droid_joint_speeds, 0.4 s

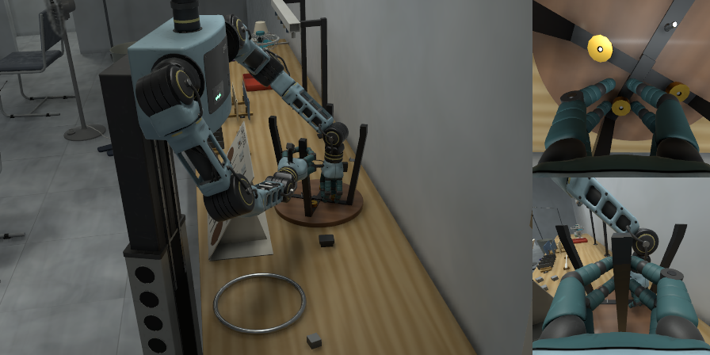R joints 23 1 -90 70 27 19 88, 272 281 251, 16 99 0, 99 -16 0, 12, tips 19 -13 129, 19 15 130, -19 15 129, -19 -13 129. L joints 15 57 -55 75 -115 55 122, 337 411 43, -9 -3 -100, -31 95 0, 13, tips 18 14 131, 19 -15 131, -19 -22 131, -19 22 131. Torso joints 917. Base. Camera 531 -1342 1025, -20 87 -46, 98 20 -5

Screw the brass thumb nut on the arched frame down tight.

[0.00, 0.00, 0.00, 0.00, 0.00, 0.00, 0.00, 1.00, 0.000, 0.000, 0.000, 0.000, 0.000, 0.000, 0.000, 0.000, 0.000, 0.000, 0.000, 0.000, 0.12, 0.04, -0.19, 0.02, -0.09, -0.01, -1.28, 1.00, 0.000, -0.042, -0.020, 0.000, 0.062, -0.034, 0.000, 0.074, -0.031, 0.000, -0.071, -0.031, 0.000, 0.000, 0.000, 0.000]
